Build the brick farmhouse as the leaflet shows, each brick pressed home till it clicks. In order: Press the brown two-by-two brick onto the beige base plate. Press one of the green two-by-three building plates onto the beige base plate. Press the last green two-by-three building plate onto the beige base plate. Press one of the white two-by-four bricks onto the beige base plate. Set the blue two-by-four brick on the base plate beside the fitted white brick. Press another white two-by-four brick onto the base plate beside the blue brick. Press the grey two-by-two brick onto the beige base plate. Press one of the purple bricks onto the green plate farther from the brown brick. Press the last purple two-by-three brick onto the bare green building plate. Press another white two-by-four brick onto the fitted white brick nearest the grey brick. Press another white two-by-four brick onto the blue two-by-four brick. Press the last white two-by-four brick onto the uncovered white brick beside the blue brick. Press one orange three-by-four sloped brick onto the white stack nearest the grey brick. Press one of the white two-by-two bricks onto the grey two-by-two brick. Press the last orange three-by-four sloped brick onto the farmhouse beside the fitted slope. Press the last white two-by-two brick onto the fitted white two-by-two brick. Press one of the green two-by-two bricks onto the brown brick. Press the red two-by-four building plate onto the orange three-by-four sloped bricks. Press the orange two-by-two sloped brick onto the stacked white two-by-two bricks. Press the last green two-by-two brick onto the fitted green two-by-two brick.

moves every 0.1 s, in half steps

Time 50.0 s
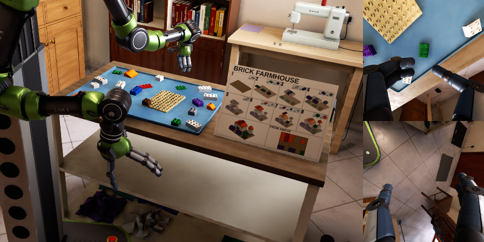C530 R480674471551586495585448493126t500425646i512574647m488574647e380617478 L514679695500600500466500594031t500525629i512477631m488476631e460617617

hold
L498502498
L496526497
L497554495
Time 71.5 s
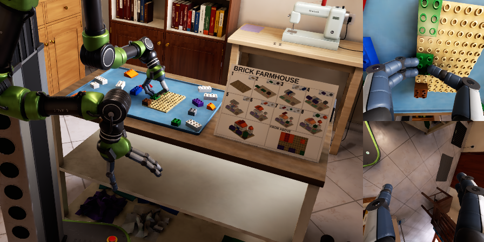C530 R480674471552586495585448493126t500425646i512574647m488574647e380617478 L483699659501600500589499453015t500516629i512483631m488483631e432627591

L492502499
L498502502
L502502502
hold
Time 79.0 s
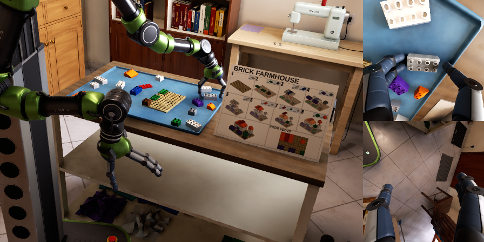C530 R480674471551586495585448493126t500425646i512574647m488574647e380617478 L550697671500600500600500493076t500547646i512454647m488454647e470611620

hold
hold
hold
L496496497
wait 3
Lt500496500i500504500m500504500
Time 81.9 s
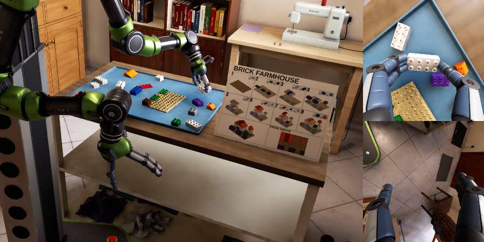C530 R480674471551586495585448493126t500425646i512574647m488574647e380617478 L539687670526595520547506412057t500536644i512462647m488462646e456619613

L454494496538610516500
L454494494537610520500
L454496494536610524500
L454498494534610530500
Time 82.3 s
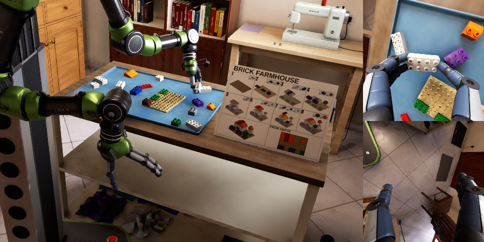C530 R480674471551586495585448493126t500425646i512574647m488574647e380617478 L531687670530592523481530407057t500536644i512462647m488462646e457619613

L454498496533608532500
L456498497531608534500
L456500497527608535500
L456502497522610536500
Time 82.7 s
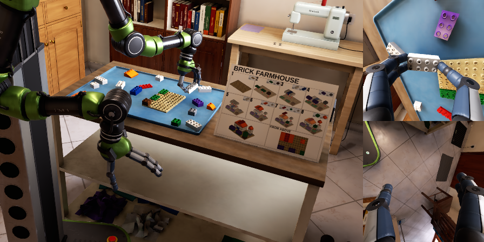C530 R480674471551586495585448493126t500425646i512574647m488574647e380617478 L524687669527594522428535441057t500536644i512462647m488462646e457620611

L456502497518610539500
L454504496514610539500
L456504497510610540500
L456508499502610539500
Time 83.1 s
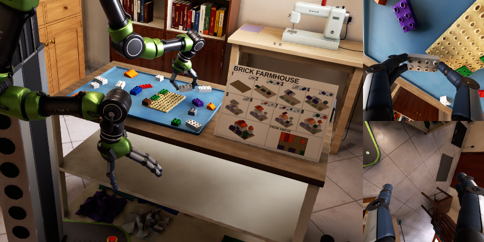C530 R480674471551586495585448493126t500425646i512574647m488574647e380617478 L517688669519597515402520496057t500536644i512462647m488462646e457620608

L460510499493606539500
L466516498486588534500
L474516500483566530500
L484512499487540520500
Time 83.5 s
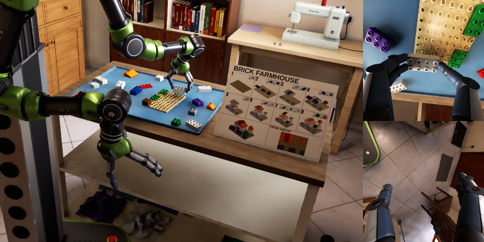C530 R480674471551586495585448493126t500425646i512574647m488574647e380617478 L512691669505600502409503541057t500536644i512462647m488462646e458620608

L490508500492522513500
hold
hold
hold
hold
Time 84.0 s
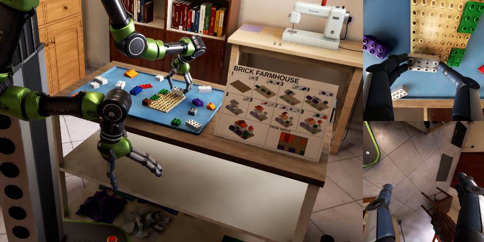C530 R480674471551586495585448493126t500425646i512574647m488574647e380617478 L511692669501600500411501546057t500536644i512462647m488462646e459619609

hold
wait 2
L498508498498500500500
L498518498498502498500
L499520496
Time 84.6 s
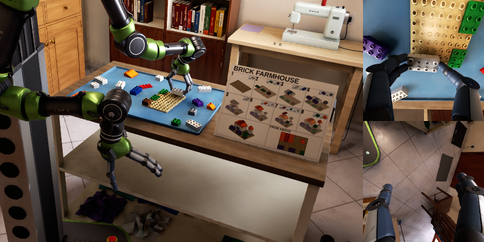C530 R480674471551586495585448493126t500425646i512574647m488574647e380617478 L511693669501600499411501547057t500536644i512462647m488462646e459619609

L501516496
L499510494
L497504495
L492502499
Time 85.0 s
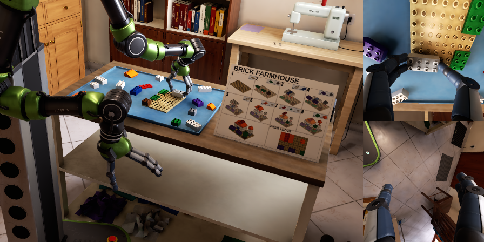C530 R480674471551586495585448493126t500425646i512574647m488574647e380617478 L511695668502600499412502547057t500536644i512462647m488462646e459619609

L491502505
L497502508
L503502507
L506502501
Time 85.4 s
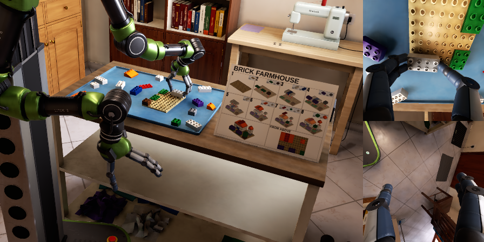C530 R480674470551586496585448493126t500425646i512574647m488574647e380617478 L511695669502600499412502547057t500537644i512462647m488462646e460619609

L507500497
L501500494
L495500493
L494502497500500500500
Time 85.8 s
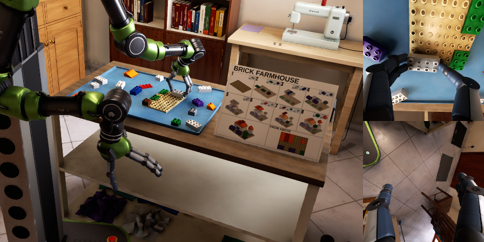C530 R480674471551586495585448493126t500425646i512574647m488574647e380617478 L511695669502600499412502547057t500537644i512463647m488462646e460619609

L496504499
L498512500
L498520500
L498528498498500498500
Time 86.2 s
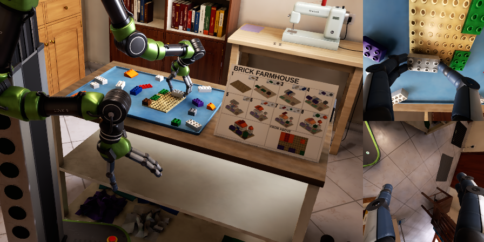C530 R480674470552586496585448493126t500425646i512574647m488574647e380617478 L511696669502600499412502547057t500537644i512463646m488463646e460619610

L496534497497500495500
hold
L496528497
hold
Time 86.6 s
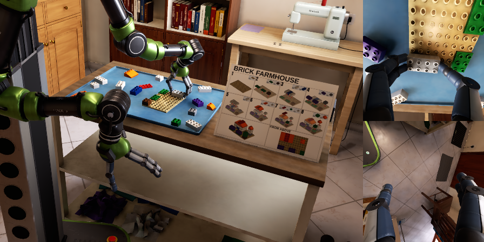C530 R479674470552586496585448493126t500425646i512574647m488574647e380617478 L511697669504600499412504547057t500536644i512462646m488462646e460619610

L498524498
L498514498500500502500
L498504498499500504500
L498502498
hold
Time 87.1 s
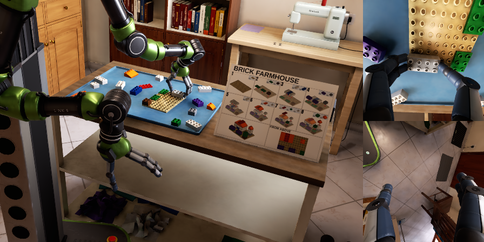C530 R480674470552586496585448493126t500425646i512574647m488574647e380617478 L511696669502600499412503547057t500537644i512463646m488463646e460619610

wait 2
L498500498t500476494i500520497m500520497
L498498500t500492499i500507500m500507500
L498494500t500501500i500499500m500499500
L498490500500500500500t500502500i500498500m500498500
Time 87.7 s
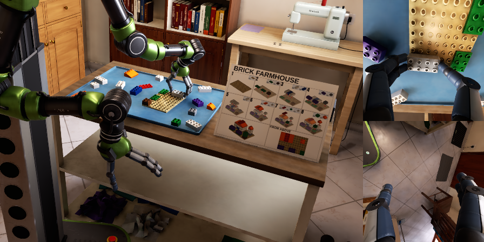C530 R480674471551586495585448493126t500425646i512574647m488574647e380617478 L511696669502600498412503547059t500538644i512462647m488462646e460619610

L498474500t500503500i500497500m500497500
L498456500500502500500t500503500i500496500m500496500
L498446498502510502500t500507500i500495500m500495500
L498448498503518505500t500505501
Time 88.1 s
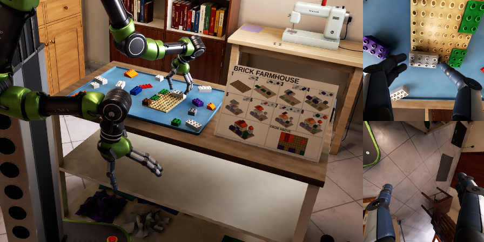C530 R480674471551586495585448493126t500425646i512574647m488574647e380617478 L511691669502600498412502548067t500542644i512458647m488458646e459620609

L498462498503518505500i500498500m500498500
L498478498502512502500
hold
hold
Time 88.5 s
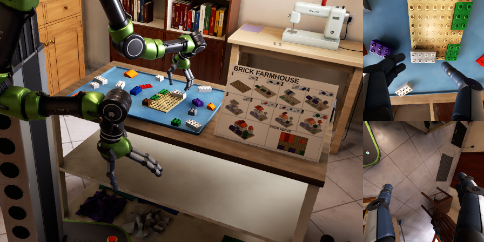C530 R480674471551586495585448493126t500425646i512574647m488574647e380617478 L511687669500600500416500555072t500546645i512456646m488456646e458620607

L498498500
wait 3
L500498498 B499500500
L505498497 B497501500
L511498496 B495501500
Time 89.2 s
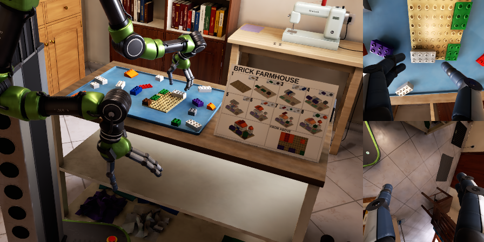C530 R480674471551586495585448493126t500425646i512574647m488574647e380617479 L511687669500600500416500555072t500546645i512456647m488456646e457620607

L515498494 B492502500
L519498493 B490502500
L524498492 B489503500
L528498490 B488503500
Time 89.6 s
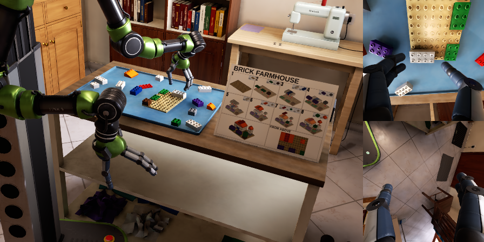C530 R476674472551586495585448493126t500425646i512574647m488574647e376617480 L510686669500600500416500555072t500546645i512456647m488456646e456619609

L534498489 B486503500
L536498488 B485503499
L538498488 B485503499
L539498486 B484504500
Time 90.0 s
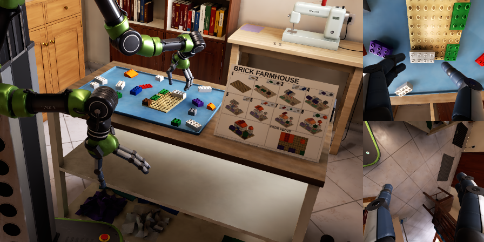C530 R470674473551586495585448493126t500425646i512574647m488574647e370617481 L510687669500600499417500555072t500546645i512456646m488456646e454617612

L540498488 B484504500
L538498488 B484504500
L538498488 B484503500
L538498488 B485503500
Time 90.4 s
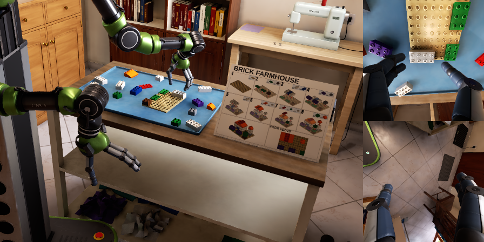C530 R464674475551586495585448493126t500425646i512574647m488574647e363617483 L510686669500600500416500555072t500546645i512456646m488456646e453615615

L535498488 B486503500
L533498487 B488503500
L528498490 B489503500
L524498492 B491502499
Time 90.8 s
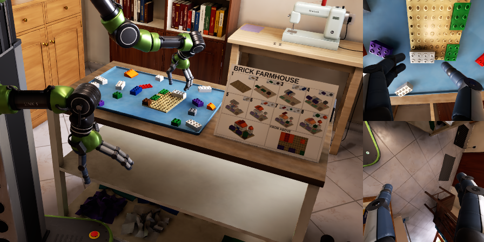C530 R458674477551586495585448493126t500425646i512574647m488574647e358617485 L511686669500600500416500555072t500546645i512456646m488456646e452612617

L519498493 B493502500
L515498494 B495501500
B497501500
hold
